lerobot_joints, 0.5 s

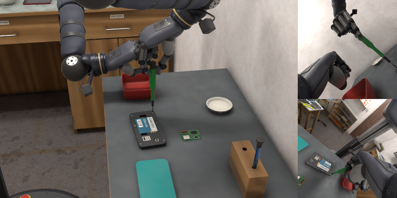R joints 69 6 -93 55 105 -102 -144, 459 -37 1019, -9 10 -99, -97 -22 6, 2, tips 16 35 124, 16 59 125, 6 45 63, -10 43 56, -22 42 50. L joints 19 18 -87 80 -76 -91 107, 460 76 963, 84 25 -49, -51 3 -86, 0, tips 21 -44 80, 18 -48 125, 6 -43 74, -10 -40 67, -22 -39 60. Torso joints 921. Base. Camera 509 -868 1489, -6 83 -56, 100 7 -1
{"right_j1.pos": 68.5, "right_j2.pos": 5.9, "right_j3.pos": -93.2, "right_j4.pos": 55.0, "right_j5.pos": 104.6, "right_j6.pos": -102.5, "right_j7.pos": -144.1, "right_grip.pos": 2, "right_thumb_x.pos": 15.5, "right_thumb_y.pos": 34.7, "right_thumb_z.pos": 123.8, "right_index_x.pos": 15.7, "right_index_y.pos": 59.1, "right_index_z.pos": 124.8, "right_middle_x.pos": 6.4, "right_middle_y.pos": 45.1, "right_middle_z.pos": 63.0, "right_ring_x.pos": -10.3, "right_ring_y.pos": 43.0, "right_ring_z.pos": 55.9, "right_little_x.pos": -22.1, "right_little_y.pos": 42.1, "right_little_z.pos": 50.4, "left_j1.pos": 18.7, "left_j2.pos": 18.4, "left_j3.pos": -86.8, "left_j4.pos": 80.5, "left_j5.pos": -75.8, "left_j6.pos": -90.9, "left_j7.pos": 106.6, "left_grip.pos": 0, "left_thumb_x.pos": 20.9, "left_thumb_y.pos": -44.3, "left_thumb_z.pos": 80.4, "left_index_x.pos": 17.6, "left_index_y.pos": -47.9, "left_index_z.pos": 124.6, "left_middle_x.pos": 6.0, "left_middle_y.pos": -43.4, "left_middle_z.pos": 74.3, "left_ring_x.pos": -10.1, "left_ring_y.pos": -39.8, "left_ring_z.pos": 66.6, "left_little_x.pos": -22.3, "left_little_y.pos": -38.7, "left_little_z.pos": 59.9, "t1.pos": 921.1, "forward.pos": 0.0, "left.pos": 0.0, "turn_left.pos": 0.0}

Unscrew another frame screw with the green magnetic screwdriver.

{"right_j1.pos": 68.5, "right_j2.pos": 7.4, "right_j3.pos": -92.0, "right_j4.pos": 56.8, "right_j5.pos": 105.4, "right_j6.pos": -101.8, "right_j7.pos": -140.8, "right_grip.pos": 0, "right_thumb_x.pos": 18.1, "right_thumb_y.pos": 51.8, "right_thumb_z.pos": 117.7, "right_index_x.pos": 18.7, "right_index_y.pos": 41.2, "right_index_z.pos": 117.9, "right_middle_x.pos": 6.3, "right_middle_y.pos": 45.1, "right_middle_z.pos": 63.0, "right_ring_x.pos": -10.6, "right_ring_y.pos": 42.4, "right_ring_z.pos": 55.6, "right_little_x.pos": -21.7, "right_little_y.pos": 42.2, "right_little_z.pos": 50.4, "left_j1.pos": 18.7, "left_j2.pos": 18.4, "left_j3.pos": -86.8, "left_j4.pos": 80.6, "left_j5.pos": -75.8, "left_j6.pos": -90.9, "left_j7.pos": 106.6, "left_grip.pos": 0, "left_thumb_x.pos": 21.0, "left_thumb_y.pos": -44.0, "left_thumb_z.pos": 79.8, "left_index_x.pos": 17.2, "left_index_y.pos": -47.6, "left_index_z.pos": 124.3, "left_middle_x.pos": 6.0, "left_middle_y.pos": -43.2, "left_middle_z.pos": 74.8, "left_ring_x.pos": -10.1, "left_ring_y.pos": -39.9, "left_ring_z.pos": 66.5, "left_little_x.pos": -22.1, "left_little_y.pos": -38.9, "left_little_z.pos": 60.0, "t1.pos": 920.9, "forward.pos": 0.2, "left.pos": -0.1, "turn_left.pos": 0.0}
